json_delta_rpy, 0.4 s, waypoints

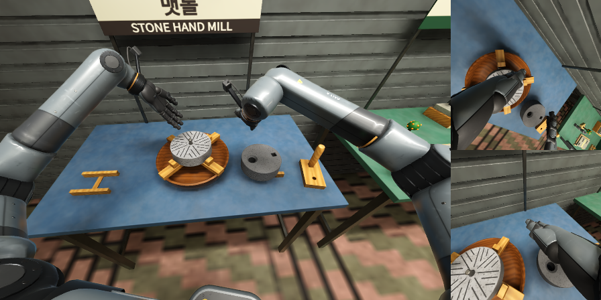R 585 61 1009, 0 57 -82, 87 -40 -28, 28, tips 58 103 74, 33 142 97, 6 153 101, -22 144 97. L 615 217 1091, 17 -96 -20, -25 -24 94, 28, tips 58 -103 74, 33 -143 96, 6 -153 102, -22 -144 97. Base. Camera 131 12 1378, 70 10 -71, 14 -99 0

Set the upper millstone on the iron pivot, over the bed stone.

{"right": {"position": {"x": 1.8, "y": -75.8, "z": -1.6}, "rotation": {"roll": 16.4, "pitch": 13.8, "yaw": -13.6}, "grip": 0.30, "index": {"index_x": 0.1, "index_y": 0.0, "index_z": -0.1}, "middle": {"middle_x": 0.0, "middle_y": -0.3, "middle_z": -0.1}, "ring": {"ring_x": -0.3, "ring_y": 0.1, "ring_z": -0.2}}, "left": {"position": {"x": -2.0, "y": -88.2, "z": -23.8}, "rotation": {"roll": 0.0, "pitch": 0.0, "yaw": -2.9}, "thumb": {"thumb_x": 0.1, "thumb_y": 0.0, "thumb_z": 0.0}, "index": {"index_x": 0.1, "index_y": 0.3, "index_z": -0.3}, "middle": {"middle_x": 0.0, "middle_y": 0.0, "middle_z": 0.1}, "ring": {"ring_x": -0.1, "ring_y": -0.9, "ring_z": -0.9}}}
